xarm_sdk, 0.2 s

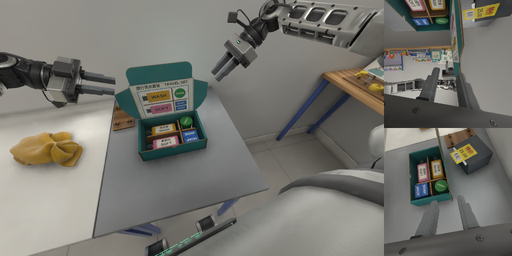R 494 -284 1020, 11 66 -74, 99 -16 1, 33. L 528 54 1038, -12 -93 -35, 94 -22 26, 30. Base. Head -23 50. Camera 111 -29 1272, 59 -25 -77, -38 -92 0
right.set_servo_cartesian([494.2, -283.6, 1019.6, 179.6, -41.9, 81.0])
right.set_gripper_position(257)
left.set_servo_cartesian([527.9, 54.4, 1037.7, 143.1, 64.0, 42.5])
left.set_gripper_position(233)
base.move(0.0, 0.0, 0.0)
head.move(-22.6, 50.4)

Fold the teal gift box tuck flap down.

right.set_servo_cartesian([494.2, -283.8, 1019.5, 179.6, -41.9, 81.0])
left.set_servo_cartesian([542.4, 55.5, 1048.6, 152.0, 78.3, 53.0])
